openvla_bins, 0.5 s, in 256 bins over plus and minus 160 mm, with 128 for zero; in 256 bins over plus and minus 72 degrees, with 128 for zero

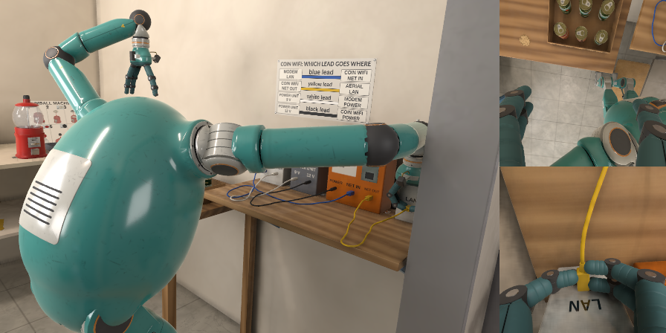R 467 130 1068, 2 93 35, -73 -23 65, 8, tips 0 -13 129, 12 10 129, -12 13 130. L -385 -269 1287, -5 97 22, 79 17 -58, 126, tips 0 75 145, 12 -74 147, -12 -74 147. Base. Camera 1209, 4 -97 -22

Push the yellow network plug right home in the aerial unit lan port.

126 121 124 128 128 128 97 128 113 131 128 141 130 128 141 130 128 128 128 128 128 128 255 128 128 128 128 128 128 128 128 128 128 128 128
